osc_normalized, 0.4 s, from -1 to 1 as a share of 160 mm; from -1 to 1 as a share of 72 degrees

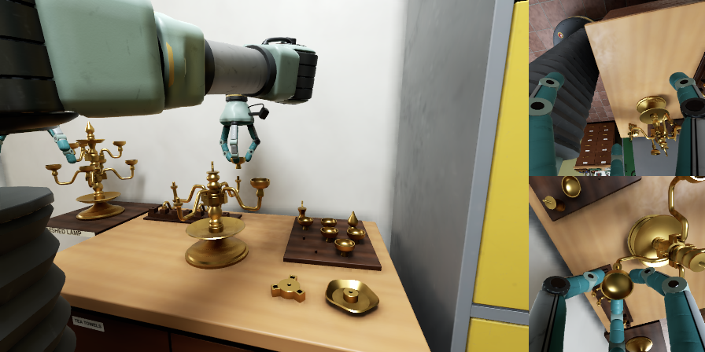R 568 -339 1127, -3 1 -100, -40 92 2, 37, tips 0 -27 146, 23 14 146, -23 13 146. L 430 74 1153, -14 -28 -95, 99 4 -15, 142, tips 0 82 147, 71 -41 147, -71 -41 147. Base. Camera -133 -394 1198, 98 -2 -18, -3 -100 -2

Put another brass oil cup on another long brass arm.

[0.000, 0.001, -0.012, 0.000, 0.000, 0.000, 0.68, 0.000, 0.000, 0.000, 0.000, 0.000, 0.000, 0.000, 0.000, 0.000, -0.001, -0.002, 0.000, 0.000, 0.000, 0.000, -1.00, 0.000, 0.000, 0.000, 0.000, 0.000, 0.000, 0.000, 0.000, 0.000, 0.000, 0.000, 0.000]
